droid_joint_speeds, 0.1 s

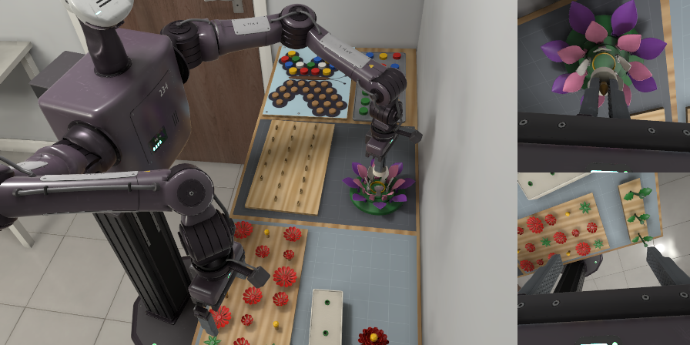R joints -22 135 28 112 -71 36 138, 441 -308 378, 0 0 -100, 0 -100 0, 110. L joints 85 43 -102 64 -74 3 101, 572 335 129, 0 0 -100, -19 -98 0, 11. Torso joints 797. Base. Camera 756 -654 1191, -35 59 -73, 91 40 -11

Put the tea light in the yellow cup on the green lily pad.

[0.00, 0.00, 0.00, 0.00, 0.00, 0.00, 0.00, 0.00, -0.07, -0.02, 0.00, -0.06, 0.06, -0.01, -0.03, 0.92, 0.000, 0.000, 0.000, 0.00]
